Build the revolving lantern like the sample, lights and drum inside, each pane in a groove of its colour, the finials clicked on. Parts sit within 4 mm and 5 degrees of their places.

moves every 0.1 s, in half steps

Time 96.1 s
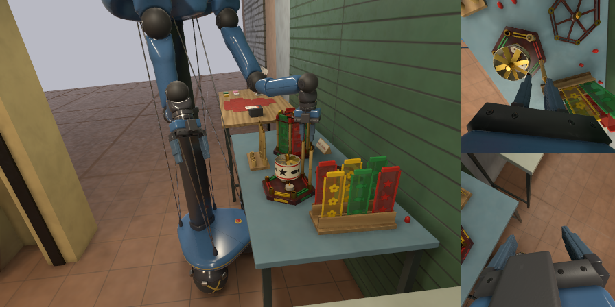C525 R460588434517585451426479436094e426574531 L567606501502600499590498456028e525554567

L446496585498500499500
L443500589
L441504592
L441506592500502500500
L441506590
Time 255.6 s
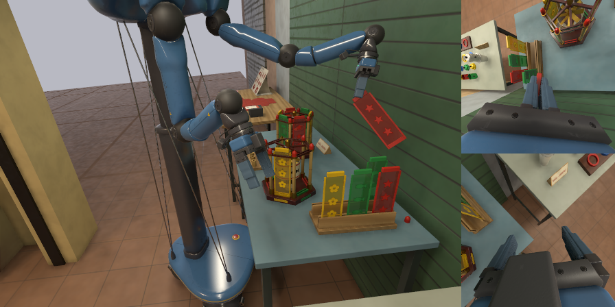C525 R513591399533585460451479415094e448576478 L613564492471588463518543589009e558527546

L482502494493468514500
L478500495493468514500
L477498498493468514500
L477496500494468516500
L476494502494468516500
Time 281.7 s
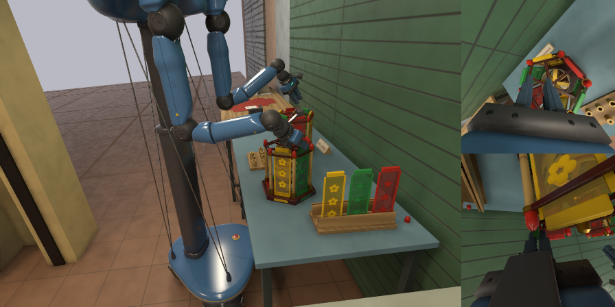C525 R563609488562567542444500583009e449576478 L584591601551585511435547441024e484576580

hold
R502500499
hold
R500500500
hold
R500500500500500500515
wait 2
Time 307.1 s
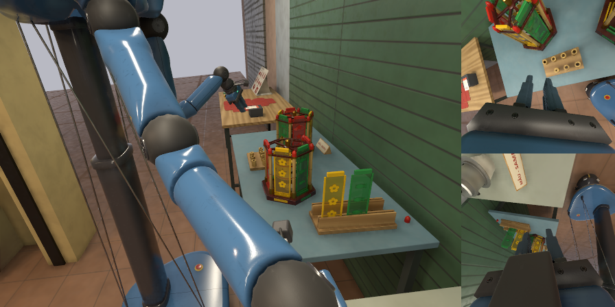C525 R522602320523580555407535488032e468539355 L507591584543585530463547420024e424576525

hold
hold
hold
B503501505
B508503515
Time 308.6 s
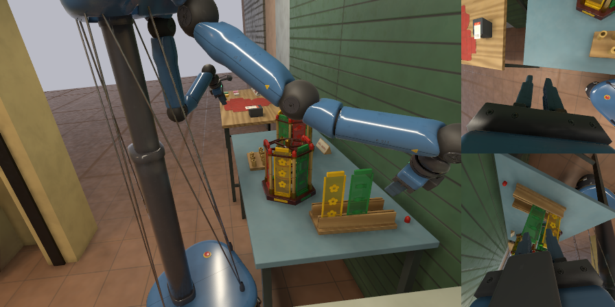C525 R604602404497580560421534449032e537539408 L477591636526585546501547412024e427576545

B535514569
B533514565
B530512561
B527511554
B523509547
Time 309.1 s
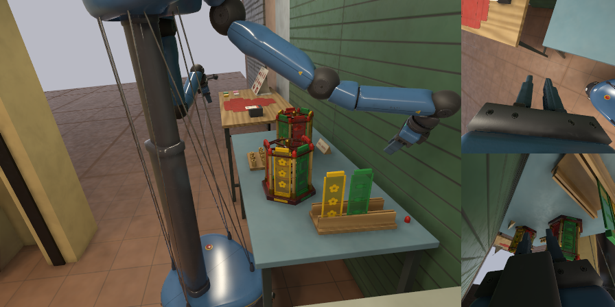C525 R629602456484580557434534433032e565539450 L455592656515585550520547414024e425576557

B519507538
B514505529
B509503519
B504501508
hold
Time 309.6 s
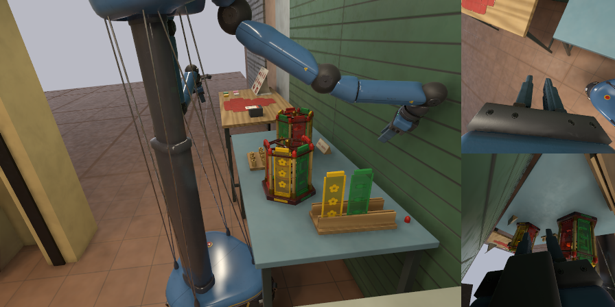C525 R636602481478580555441534427032e573539469 L443592663510585551529547416024e423576561

hold
hold
hold
hold
hold
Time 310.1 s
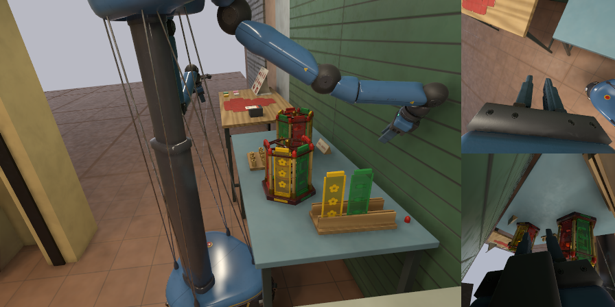C525 R636602480478580556441535427032e573539468 L443591662510585551528547416024e423576561

R500504500 L500504500
R499510498e500512500 L499510498e500512500
R499520498e498526501 L499520498e501524502
R499530498e498534501 L499528498e501534502
R500538500e500538500 L500536500e500538500
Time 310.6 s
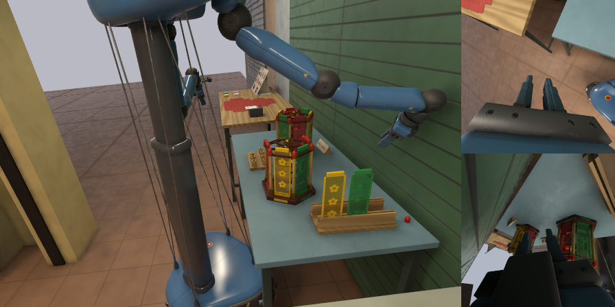C525 R636608480478580556441535427032e573544469 L443597661510585551528547416024e423581561

R501546502e502538499 L501546502e499540498
R501550502e504536499 L501552502e499540496
R500546500e502536499 L500548500e499540496
R499542498e500538500 L499540498e499540498
R499540498e500540500 L498538499e500540500
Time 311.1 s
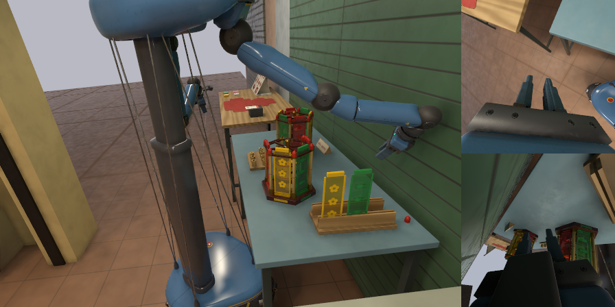C525 R636620480478580556441535427032e574554468 L443609662510585551528547416024e423592560

R500536500e498542501 L498538501e501540502
R500538500e498542501 L500538500e500540500
R498542501e500540500 L500540500e500540500
R500538500e500540500 L500540500e500540500
R500538500e500540500 L500540500e500540500
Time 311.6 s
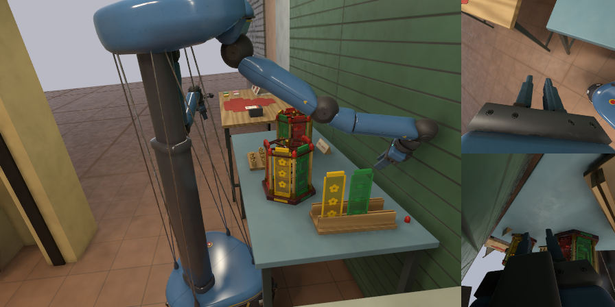C525 R636631480478580556441535427032e573565468 L443620662510585551528547416024e423603560

R500538500e500540500 L500538500e500540500
R500538500e498542501 L500536500e501540502
R500538500e500542500 L500538500e501542502
R498540501e500542500 L500540500e500542500
R500540500e500540500 L500540500e500540500
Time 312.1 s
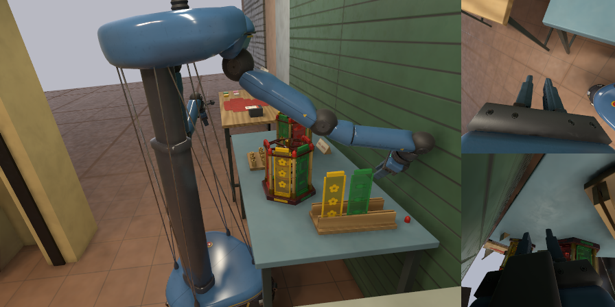C525 R636643480478580556441535427032e573577468 L443632662510585551528547416024e423615561

R500542500e500540500 L500542500e499540498
R500540500e500540500 L500540500e500540500
R500538500e500540500 L500538500e500540500
R500538500e500540500 L498538501e500540500
R500540500e500540500 L498540501e500540500
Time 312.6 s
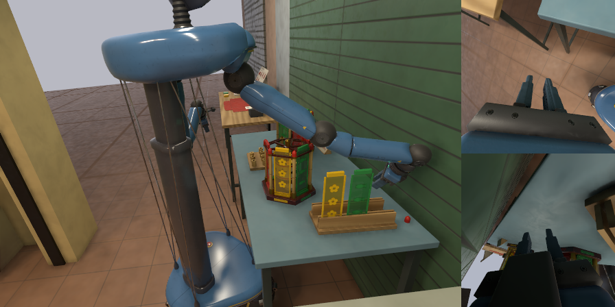C525 R636654480478580556441535427032e573588468 L443644662510585551528547416024e423626560

R500540500e500542500 L500540500e500540500
R500534500e498544501 L500536500e501540502
R500526500e496546501 L500526500e502540506
R500518500e496532501 L500516500e501528504
Re498512501 L500508500
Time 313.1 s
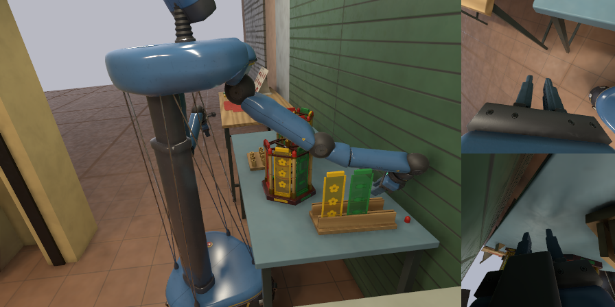C525 R636662480478580556441535427032e573599469 L443651662510585551528547416024e423636561

hold
hold
hold
R504500484495498497500
R510498468488496493500
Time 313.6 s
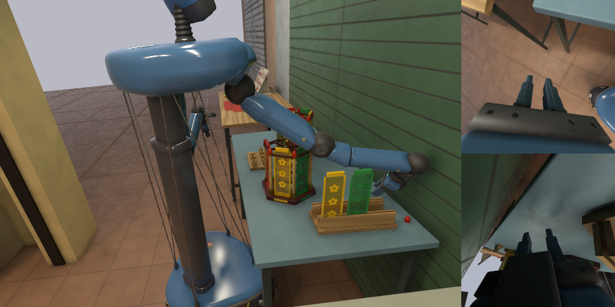C525 R636662479479581554442534426032e573599468 L443651662510585551528547416024e423636561

R517494454480496487500
R520492441475494484500
R522492432471492485500
R522490426469490485500
R518490421469490485500
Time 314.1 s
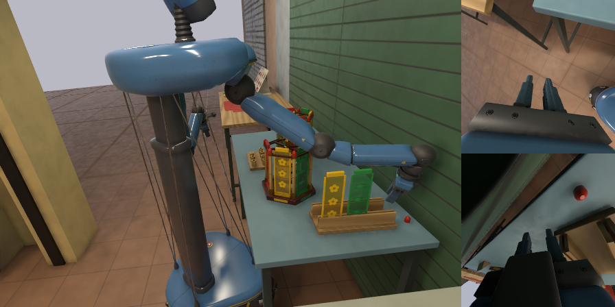C525 R642659460489595529452521415032e573599467 L443651662510585551528547416024e423636561

R516492419470490487500
R515494422470490487500
R514496428472492487500
R509498440477494490500
R509498454481494492500
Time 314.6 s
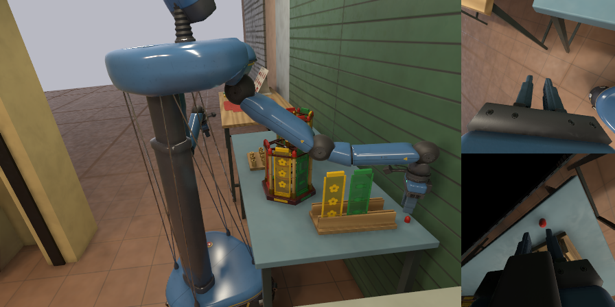C525 R646658441499600504460503408032e571600465 L443651662510585551528547416024e423636561

R506500474489496497500
R501500489496498499500
R501500496498500499500
hold
hold
hold
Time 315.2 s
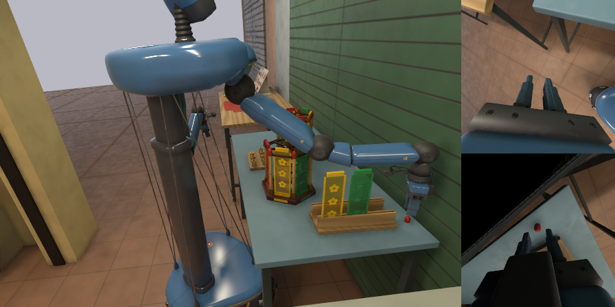C525 R646658438500600500461500408032e571600464 L443651662510585551528547416024e423636561

hold
hold
R501514502
R501530504
R501538502
R500538500
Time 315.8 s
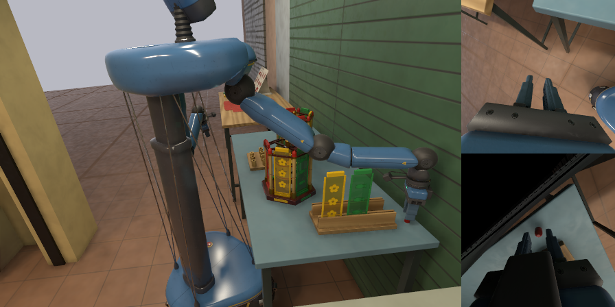C525 R647665439500600500461500408032e571600464 L443651662510585551528547416024e423636561

R500532500
R500524500
R500514500
hold
hold
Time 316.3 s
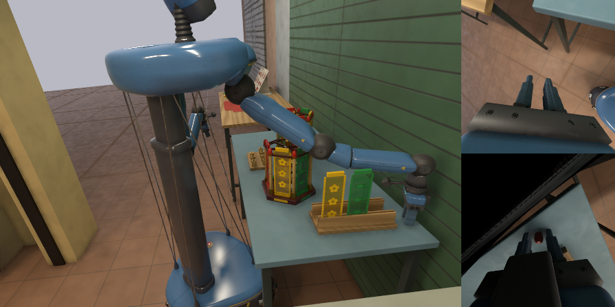C525 R647669439500600500461500408032e572599464 L443651662510585551528547416024e423636561

R498498501500500500468
hold
R500500500
hold
hold
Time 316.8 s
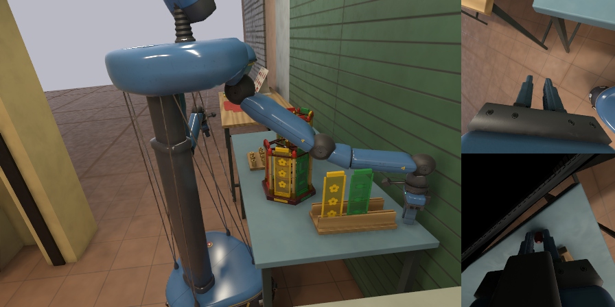C525 R647669439500600500461500408017e572599464 L443651662510585551528547416024e423636561

hold
hold
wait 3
R500482500
R501468502
R497470513507498504500
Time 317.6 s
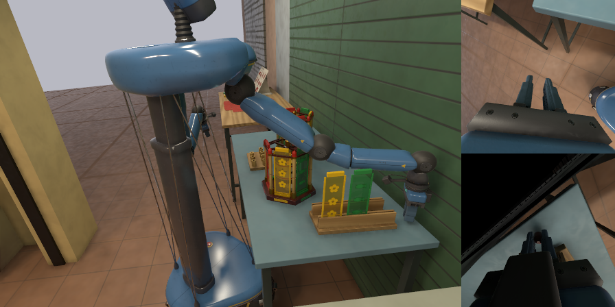C525 R647667439500600500461500408016e571600465 L443651662510585551528547416024e423636561

R495478528516496506500
R491486554525496508500
R487496578529496509500
R487498584527496509500
R486500582525496508500
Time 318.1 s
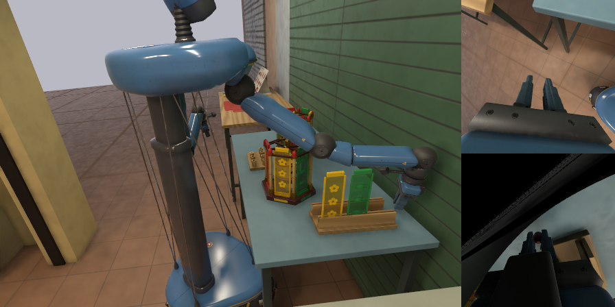C525 R645663452493598519464516408016e573599466 L443651662510585551528547416024e423636561

R489500567520498505500
R492500548515500502500
R496498526
R498500507502498501500
hold
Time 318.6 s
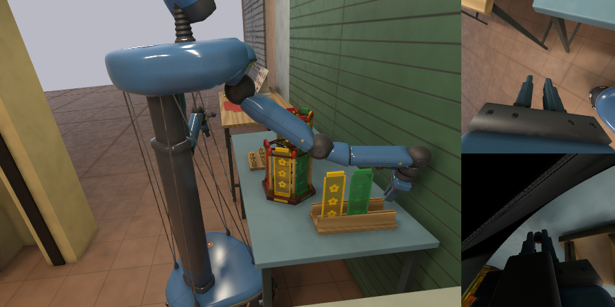C525 R642663466489594532465527410016e572600469 L443651662510585551528547416024e423636561

hold
hold
R500498500
R500496500 L500496500
R500490500e498492501 L500490500e500490500
R500482500e498482501 L500482500e499480498
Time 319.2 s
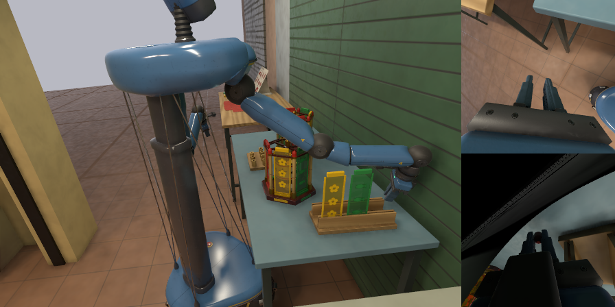C525 R642662466489594532465527410016e572600469 L443651662510585551528547416024e423636562

R500472500e500472500 L500472500e499470498
R498464501e500466500 L498464499e500464500
R500456500e498462501 L498456501e501460502
R500448500e498462501 L500448500e502460506
R500452500e498462501 L500454500e501460504
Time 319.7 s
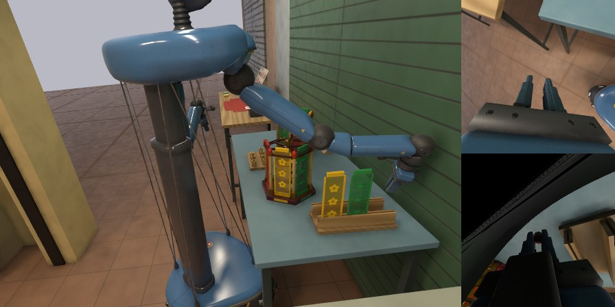C525 R642651466489594532465527410016e572590469 L443639662510585551528547416024e423626562

R498460501e500462500 L500462500e500460500
R498462501e500460500 L500462500e499460498
R500460500e500460500 L499460498e499460498
R500462500e500460500 L499462498e499460498
R500460500e500460500 L500460500e500460500
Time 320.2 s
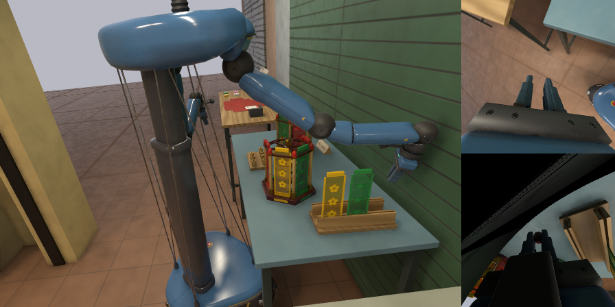C525 R642641466489594532465527410016e572579469 L443629662510585551528547416024e423615562

R500460500e500460500 L500460500e500460500
R500460500e500462500 L500460500e500460500
R500462500e500462500 L500462500e500460500
R500462500e500462500 L500462500e500460500
R499460498e500462500 L498460501e500460500
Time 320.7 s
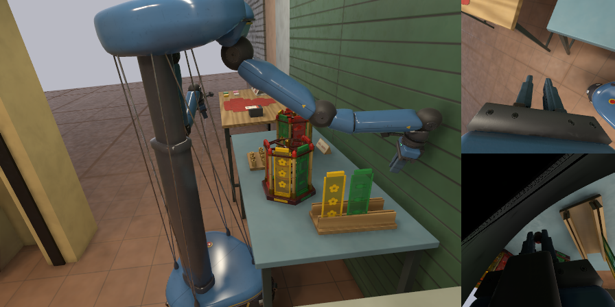C525 R642629466489594532465527410016e572568469 L443617662510585551528547416024e423604562

R499460498e500462500 L498462501e500460500
R500460500e500462500 L500460500e500460500
R500460500e500462500 L500460500e500460500
R500460500e500462500 L500460500e500460500
R500462500e498462501 L500462500e499460498
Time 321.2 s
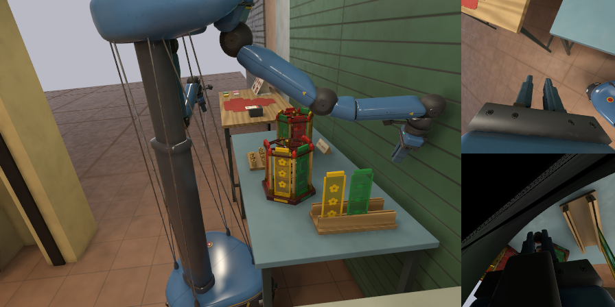C525 R642619466489594532465527410016e572557469 L443607662510585551528547416024e423593562

R498462501e498462501 L500462500e499460498
R498460501e498462501 L500460500e500460500
R500460500e500460500 L500460500e500460500
R500462500e500460500 L500462500e499460498
R500466500e500460500 L500466500e499460496
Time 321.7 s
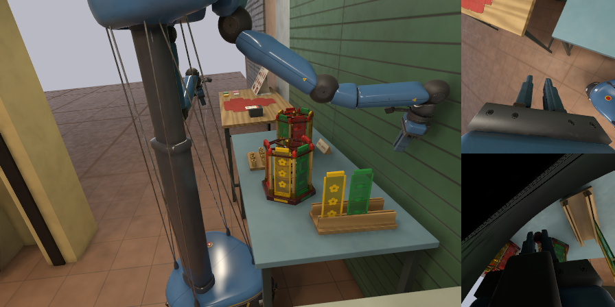C525 R642608466489594532465527410016e572546469 L443596662510585551528547416024e423582562

R500472500e500460500 L500474500e498460494
R500482500e500472500 L498482501e498474494
R500492500
hold
hold
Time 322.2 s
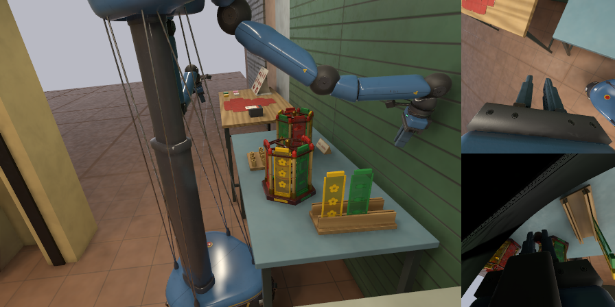C525 R642603466489594532465527410016e572540469 L443592662510585551528547416024e423577561

hold
L500498500
hold
B498502495
B496507485
B493513473
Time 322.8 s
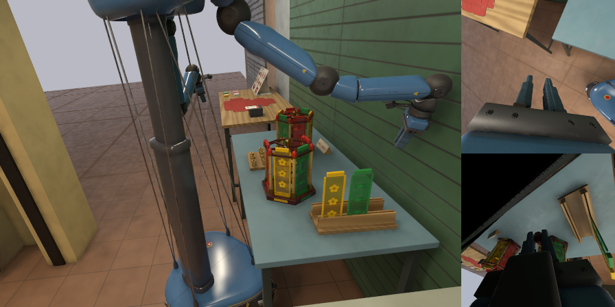C525 R640603462489594532463526411016e570540467 L445591662511585551527547416024e423577562

B490519462
B488523453
B486528444
B485531437
B484534431
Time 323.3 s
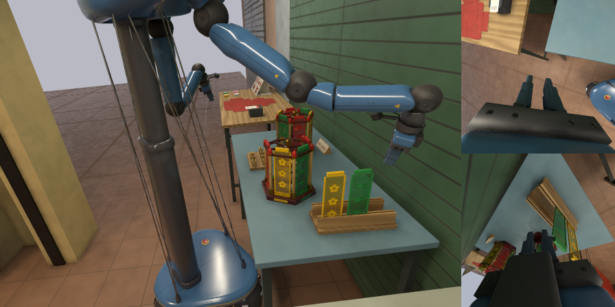C525 R613603431496594534447527419016e545540449 L460591665521585548510547412024e419577571

B484536427
B483537424
B483537424
B483536426
B484535429
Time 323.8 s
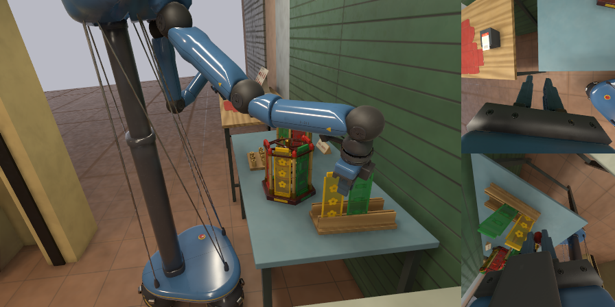C525 R563603396506594534426527438016e503540433 L483591664534585540485547413024e417577586

B485532433
B486529439
B487525448
B489521457
B492515467
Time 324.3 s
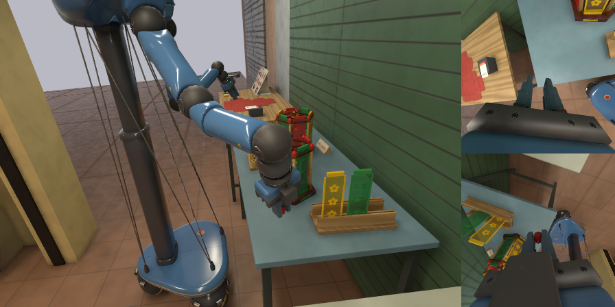C525 R519603380513594531414527456016e468540429 L499591659542585532466547418024e418577597

B495510478
B498505490
hold
hold
hold
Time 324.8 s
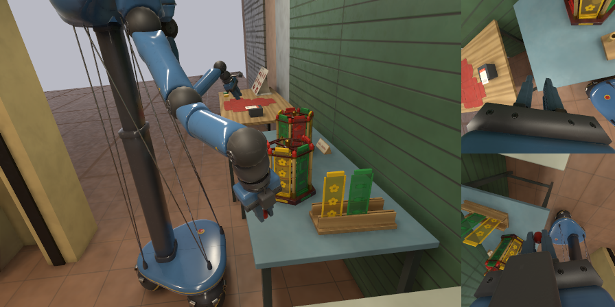C525 R511603378514594531413526459016e462540429 L503591657543585530463547420024e419577599

hold
hold
hold
hold
hold
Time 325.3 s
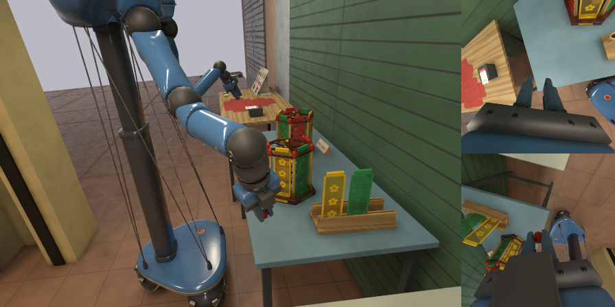C525 R510603378514594531413527459016e462540429 L503591657543585530463547420024e419577599

hold
R509502520
R517502543498498501500
R527502570496498501500
R534500588496498499500
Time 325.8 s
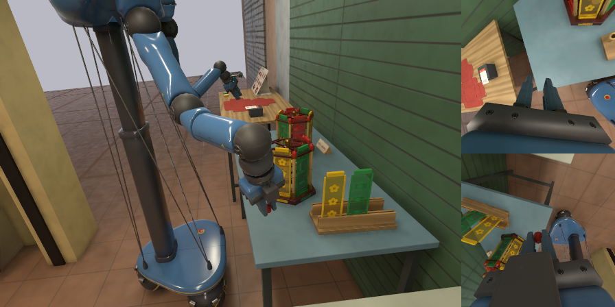C525 R513603384514594530413526458016e462548436 L503591657543585530463547420024e419577599

R536502598496498499500
R537502600496498501500
R535502600496498501500
R534502599494498500500
R532500599
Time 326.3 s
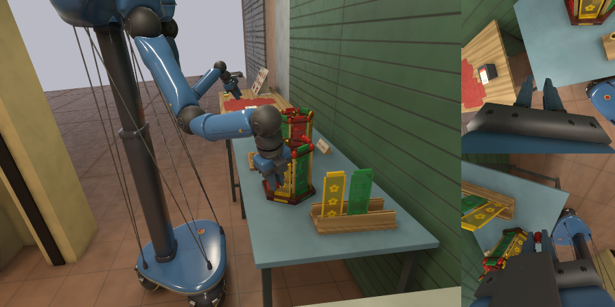C525 R524604414513596524414523455016e461561456 L503591657543585530463547420024e419577599

R531498602496498499500
R531498602494498500500
R529496602496498501500
R529494602496498501500
R528494600496498499500
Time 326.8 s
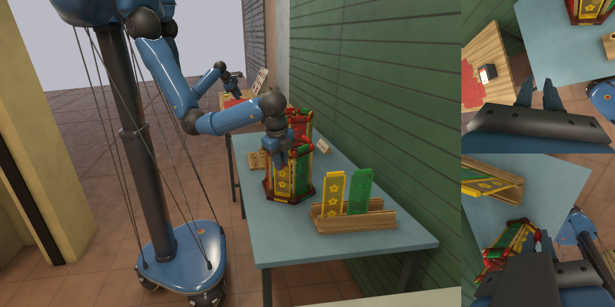C525 R533603443512597519414520453016e459567471 L503591657543585530463547420024e419577599

R526494601496498499500
R524494601496498501500
R523492602496498501500
R523490602494498502500
R523490604494498502500
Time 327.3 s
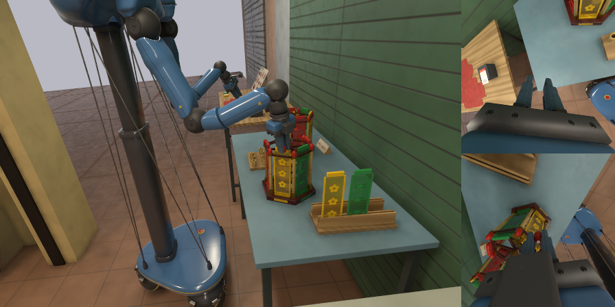C525 R539601471511598514415517450016e460569482 L503591657543585530463547420024e419577599

R521490604496498501500
R519492603496496501500
R516494601495498503500
R515496604495498505500
R515498604495498503500
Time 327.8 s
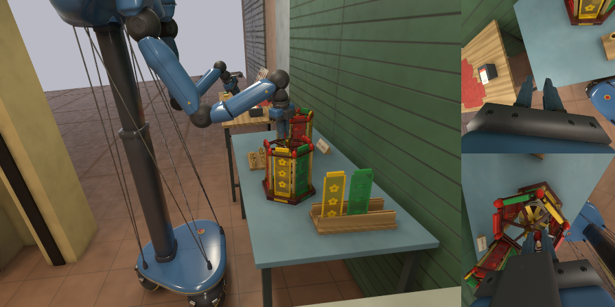C525 R544599500508599508416511447016e464568493 L503591657543585530463547420024e419577599

R515502604495496503500
R514508602495496505500
R511514596494498508500
R508518585494498508500
R504526555495498505500
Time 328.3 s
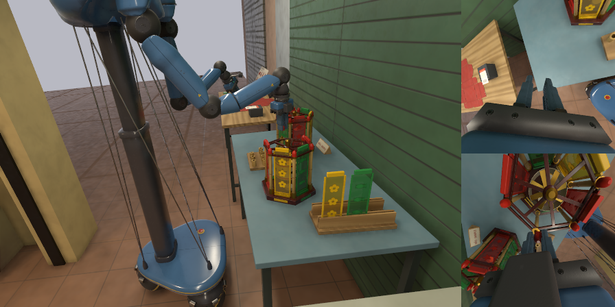C525 R548602525503600503417504445016e472562505 L503591657543585530463547420024e419577599

R500532525497498505500
R500528506499500502500
R500516500
R499508498
hold
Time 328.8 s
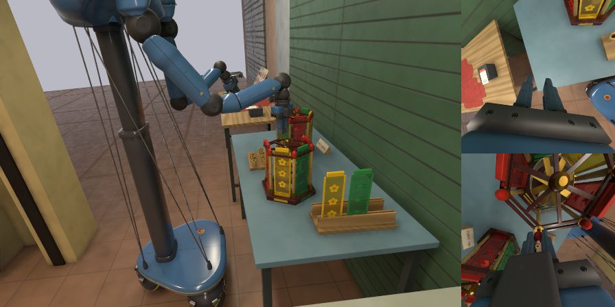C525 R548608530500600500417500444016e473562506 L503591657543585530463547420024e419577599

hold
hold
hold
hold
R498500499
R496504501
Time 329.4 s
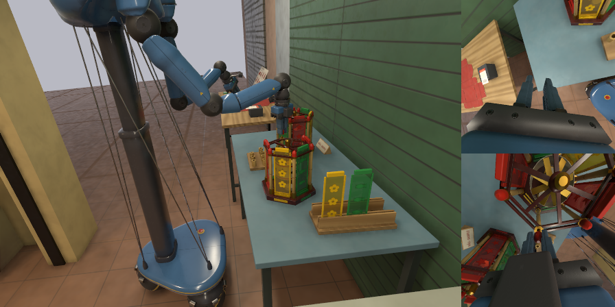C525 R548609530500600500417500444016e473562506 L503591657543585530463547420024e419577599

R496508501
R498510501
R500510500
R500510500
R500512500
